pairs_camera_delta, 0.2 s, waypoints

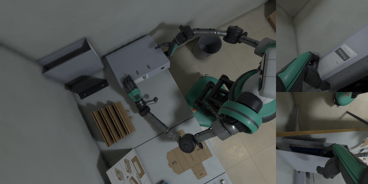R 126 -272 1134, -98 11 17, 20 65 73, 30, tips 15 26 124, 22 72 125, 3 71 125, -13 71 121, -27 75 108. L -50 -75 1114, -46 -81 38, 16 34 93, 72, tips 13 -1 125, 21 -94 128, 5 -83 126, -13 -88 122, -27 -90 109. Base. Camera 2008, -1 -13 -99

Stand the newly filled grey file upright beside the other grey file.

R: position x=+0 y=+0 z=+0 rotation rx=-0.2 ry=+0.2 rz=+0.1 grip=-5 thumb thumb_x=+0 thumb_y=+0 thumb_z=+0 index index_x=-1 index_y=-6 index_z=+0 middle middle_x=+1 middle_y=-4 middle_z=+1 ring ring_x=+0 ring_y=-1 ring_z=+0 little little_x=-1 little_y=-2 little_z=+0 | L: position x=+0 y=+0 z=-1 rotation rx=+0.1 ry=+0.8 rz=-0.4 grip=-15 thumb thumb_x=+6 thumb_y=-53 thumb_z=-7 index index_x=-1 index_y=+24 index_z=+1 middle middle_x=-1 middle_y=+18 middle_z=-5 ring ring_x=+0 ring_y=+7 ring_z=-1 little little_x=-1 little_y=+3 little_z=+1 | base forward=+0 left=+0 turn_left=+0.0
